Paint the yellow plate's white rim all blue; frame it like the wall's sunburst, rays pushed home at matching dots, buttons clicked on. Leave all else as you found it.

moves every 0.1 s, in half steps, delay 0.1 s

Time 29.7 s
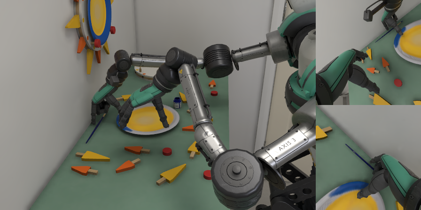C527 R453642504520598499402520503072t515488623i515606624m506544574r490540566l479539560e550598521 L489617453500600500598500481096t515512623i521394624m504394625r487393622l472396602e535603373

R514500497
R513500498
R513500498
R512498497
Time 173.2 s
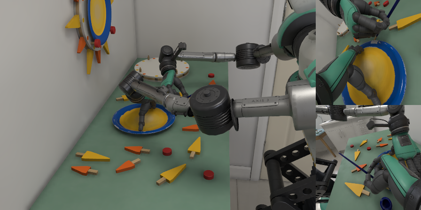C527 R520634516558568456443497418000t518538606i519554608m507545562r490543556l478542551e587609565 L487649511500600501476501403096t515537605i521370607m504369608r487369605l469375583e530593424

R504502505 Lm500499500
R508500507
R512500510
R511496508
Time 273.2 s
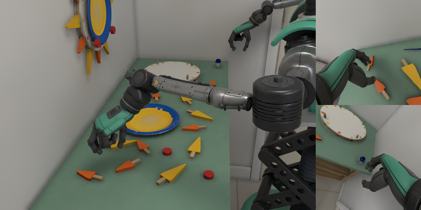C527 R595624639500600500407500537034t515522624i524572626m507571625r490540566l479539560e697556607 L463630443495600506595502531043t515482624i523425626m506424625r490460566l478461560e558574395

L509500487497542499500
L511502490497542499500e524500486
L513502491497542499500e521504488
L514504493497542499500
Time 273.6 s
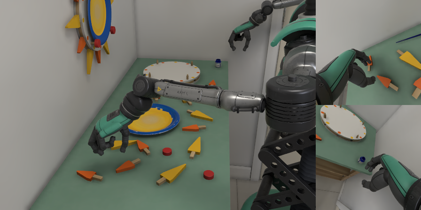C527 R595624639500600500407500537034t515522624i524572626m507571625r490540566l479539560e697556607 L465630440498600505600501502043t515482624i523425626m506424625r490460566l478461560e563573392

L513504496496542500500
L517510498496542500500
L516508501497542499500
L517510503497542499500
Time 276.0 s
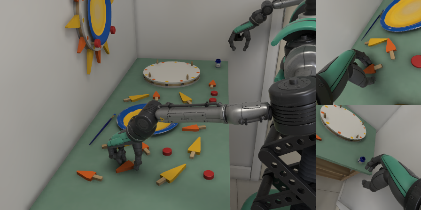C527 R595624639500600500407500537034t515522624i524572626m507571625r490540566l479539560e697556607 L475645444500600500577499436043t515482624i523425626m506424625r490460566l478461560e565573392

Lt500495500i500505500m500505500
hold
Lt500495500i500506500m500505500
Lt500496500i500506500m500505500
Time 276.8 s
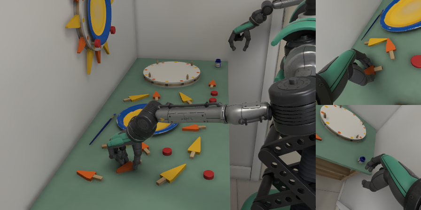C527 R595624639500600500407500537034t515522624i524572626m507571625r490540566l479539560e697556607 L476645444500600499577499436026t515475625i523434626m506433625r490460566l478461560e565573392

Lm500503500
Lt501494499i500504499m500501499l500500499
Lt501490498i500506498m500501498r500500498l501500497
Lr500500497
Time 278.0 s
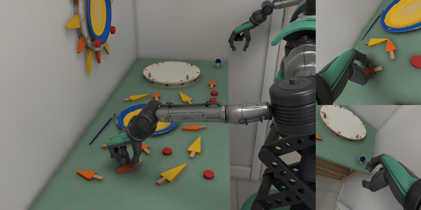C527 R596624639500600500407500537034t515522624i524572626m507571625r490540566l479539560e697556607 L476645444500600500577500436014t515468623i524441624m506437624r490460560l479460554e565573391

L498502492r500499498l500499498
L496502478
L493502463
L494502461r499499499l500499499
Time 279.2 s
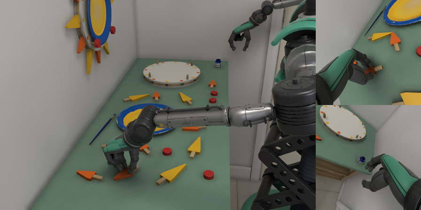C527 R595624639500600500408500539036t515522624i524572626m507572625r490540566l479539560e696556607 L474644437500600500577499436014t516467623i524440624m506437624r490457556l478458551e567573391

R436492502497536495500t500482500i500518500m500518500 L500498500t499506501i500493501m500496501r500502508l500502505
R429490501497542495500t500482500i500518500m500518500 L500486500t499510502i500492501m500494501l500501504
R428488499498542496500t501482499i500515500m500518500 L500470500t500507501i500495500m500496500r500500504
R428488499496542497500t501486499i500510499m500513500 L501458502i500494500m500494500r500500502l500500502
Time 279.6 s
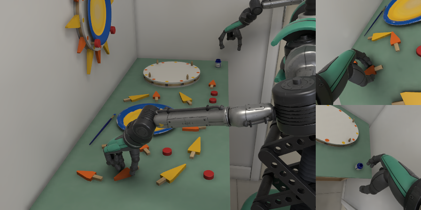C527 R583622639503600497419504559077t515501624i524594626m507593626r490540566l479539560e686563617 L474644437501600499577499436031t515476624i524430625m506430625r490460564l478460556e567573391

R428490499496542497500i500507499 L502454504
R425490501496542495500 L496456502l500500502
R422492500496542495500 L492462497500502500500e502504499
R423496498496540495500 L491476495l501500501e500506500
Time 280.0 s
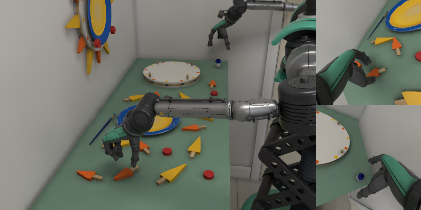C527 R569620639504600493440508580096t516488623i524605625m507606626r490540566l479539560e667578627 L474635437500600499577499436043t515482625i524424625m506424625r490460566l478460558e568572390

R426500494496540497500e386544504 L496492497e498506501
R431502491496540497500e394528496
R435506490496542497500
R439512490496542497500
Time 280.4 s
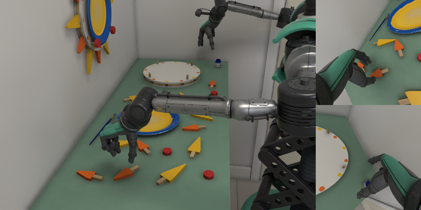C527 R554620638504599488465512593096t516488623i524604625m507606626r490540566l479539560e644588628 L473632437500600499576499435043t515482625i524424625m506424625r490460566l479460559e568573390

R443516488496542500500
R448520485496540500500
R453522485496540500500
R458526483496538500500
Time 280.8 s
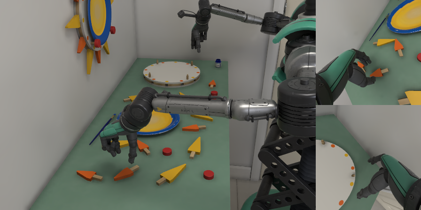C527 R542623636501599484493516598096t516488623i524604625m507606626r490540566l479539560e626592624 L473633437500600499576499435043t515483625i524424625m506424625r490460566l479460559e568573390

R465528484496536502500
R475526485498528501500
R483520488498520501500
R490510494498510501500
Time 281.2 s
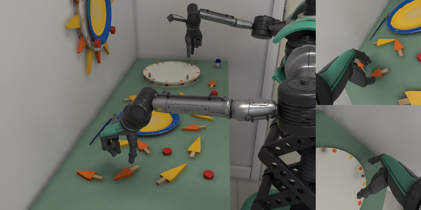C527 R534628633497598481518519597096t516488623i524604625m507606626r490540566l479539560e615595619 L473633437500600499576499435043t515483625i524424625m506424625r490460566l479460559e568573390

R496502497
hold
hold
hold
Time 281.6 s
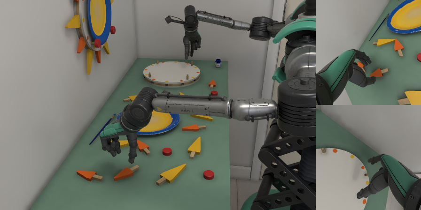C527 R533629632496598481522520596096t516488623i524604625m507606626r490540566l479539560e613595618 L473633437500600499576499435043t515483625i524424625m506424625r490460566l479460559e568573390

hold
hold
hold
L504522498500498500500
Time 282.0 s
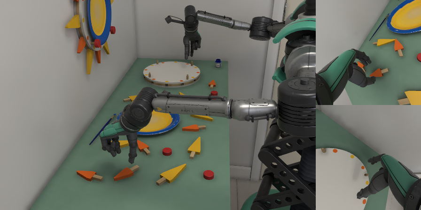C527 R533629632496598481522520596096t516488623i524604625m507606626r490540566l479539560e613595618 L473633437500600499576499435043t515483625i524424625m506424625r490460566l479460559e568573390

L507546496
L509556496500496500500
L505546497500496500500
L504526500
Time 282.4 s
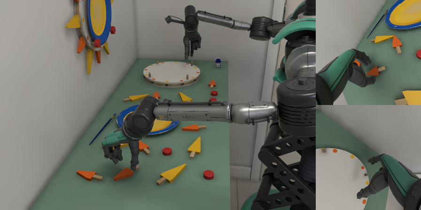C527 R533629632496598481522520596096t516488623i524604625m507606626r490540566l479539560e613595618 L474640436501600499577499436043t515483625i524424625m506424625r490460566l479460559e568573390

hold
hold
hold
hold
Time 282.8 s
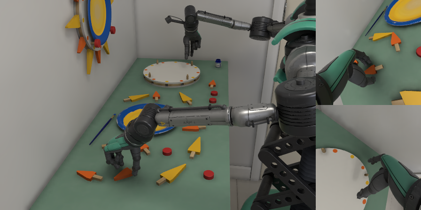C527 R533629632496598481522520596096t516488623i524604625m507606626r490540566l479539560e613595618 L475643436501600499578499437043t515483625i524424625m506424625r490460566l479460559e568573390

L500500500
L500504500
L500508500
L500510500
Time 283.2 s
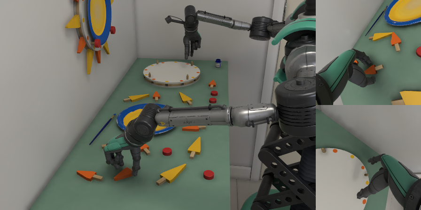C527 R533629632496598481522520596096t516488623i524604625m507606626r490540566l479539560e613595618 L475643436500600499578499437043t515483625i524424625m506424625r490460566l479460559e568573390

L500510500
L500508500
L500508500
L502510499
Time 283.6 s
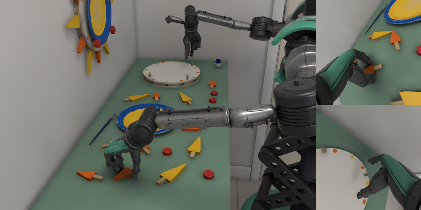C527 R533629632496598481522520596096t516488623i524604625m507606626r490540566l479539560e613595618 L474645436500600499578499437043t515483625i524424625m506424625r490460566l479460559e567573391

L502510499
L500500500
hold
L499500498
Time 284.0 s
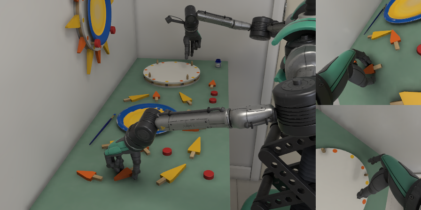C527 R533629632495598481522520596096t516488623i524604625m507606626r490540566l479539560e613595618 L475646436500600499578499437043t515482625i524424625m506424625r490460566l479460559e567573391

hold
hold
hold
hold
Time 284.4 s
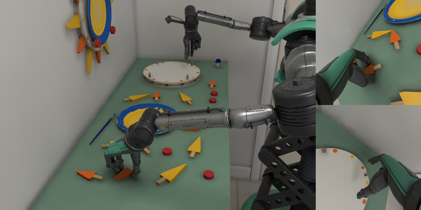C527 R533629632496598481522520596096t516488623i524604625m507606626r490540566l479539560e613595618 L474646436500600499578499437043t515482625i524424625m506424625r490460566l479460559e567573391

hold
hold
hold
Lt500498500i500501500m500501500
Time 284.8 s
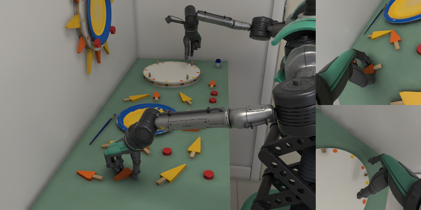C527 R533629632496598481522520596096t516488623i524604625m507606626r490540566l479539560e613595618 L474646436500600499578499437043t515482625i524424625m506424625r490460566l479460559e567573391

L502502499t500492500i500507500m500507500
Lt500487500i500512500m500512500
Lt500494500i500505500m500505500
Lt500494500i500506500m500505500
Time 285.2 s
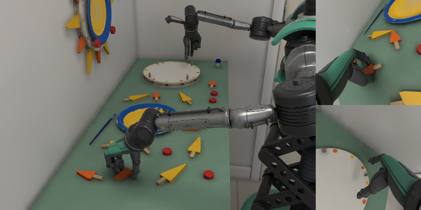C527 R533629632496598481522520596096t516488623i524604625m507606626r490540566l479539560e613595618 L475646436500600499578499437033t515477625i524429626m506430625r490460566l479460559e567573391

Lt500498499i500501500m500505500
Li500501500m500505500
Lt500496499i500502500m500500499
Lt501491498i499504499m500501499r500500499
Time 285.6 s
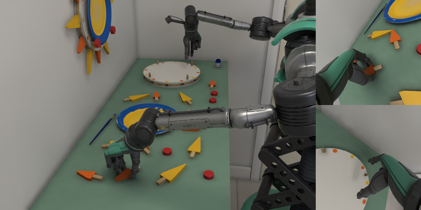C527 R533629632496598481522520596096t516488623i524604625m507606626r490540566l479539560e613595618 L475646436500600499578499437026t515476625i524433626m506435626r490460566l479460559e567573391

Lt501486497i499505499m500503498r500500497l500500498
Lt501486497i499506498m500506498
R500502500 L501498502i499507498r500500497l501500497
R503518496500504500500 L501474506r500500497
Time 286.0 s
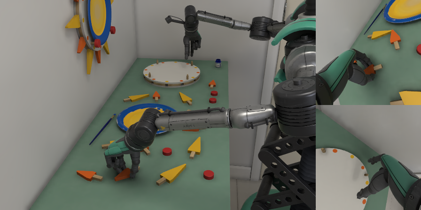C527 R533629632496598481522520596096t516488623i524604625m507606626r490540566l479539560e613595618 L475646436500600499578499437024t515473624i524434626m506434625r490460564l479460558e567573391

R505536493500508500500 L501450520499498498500l501499498
R504550494 L501452557r500500497l500500498
R500550496 L505476596500496500500
R496538495 L505494620r500500497l500500498
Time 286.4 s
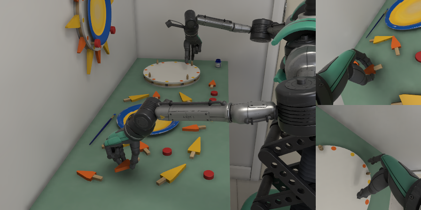C527 R534635631495598481525520595096t516488623i524604625m507606626r490540566l479539560e614598617 L475639440501600499578499438024t515473625i524434625m506434625r490460561l479460555e567573391

R492522493 L504498623500496500500
R495508494 L506498622
L508500621500496500500r500499498l500499498
L506498622
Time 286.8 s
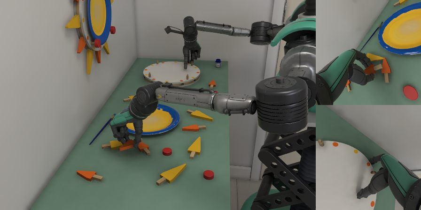C527 R532641630495598481525520595096t516488623i524605625m507606626r490540566l479539560e613600616 L476639464501600499580498440024t515473625i524434625m507434625r490460558l479460553e558575396

L506498622503496501500
R499500498 L505498620503496501500r499499499l500499499e436510556
Ri500501499 L505500620500496500500
L505498620500496500500
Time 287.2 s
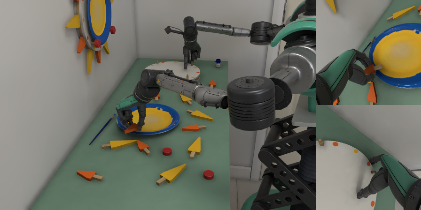C527 R533641630495598481525520595096t516488623i524605625m507606626r490540566l479539560e613600616 L477639489501600500581499442024t515473625i524434625m507434625r490459557l478459551e545578405

L506500622500496500500r500498500
Ri500502499 L505500620500496500500
L505498620500496500500
L507498619501496502500e454508598
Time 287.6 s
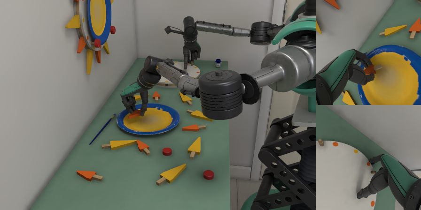C527 R533641630495598481525520595096t516488623i524605625m507606626r490540566l479539560e613600616 L478638513501600499583498444024t515473625i524434625m507434625r490457556l478458551e532580421

L505498620501496502500e462506603
L505498620e470504606
L505500620502496499500e477506612
L507500619e486506612
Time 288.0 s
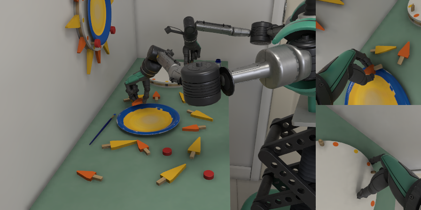C527 R532641630495598481525520595096t516488623i523605624m507606626r490540566l479539560e613600616 L479638537501600499584498446024t515473625i524434625m507434625r490457556l478458551e524582442

L507498619501496502500e495506616
L505496620501496502500e505502620
L507500619501496502500e515502622
Ri501503499 L508506607
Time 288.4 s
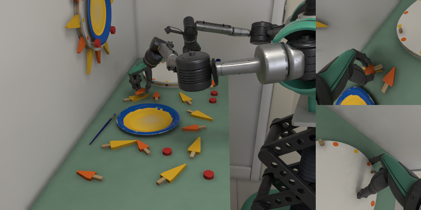C527 R532641630495598481525520595096t516488623i523605624m507606626r490540566l479539560e613600616 L481638561502600499586498448024t515473625i524434625m507434625r490457556l478458551e523583466

L508516590501498502500
L509526560
Ri501500500 L510532533
Ri500498500 L506524513
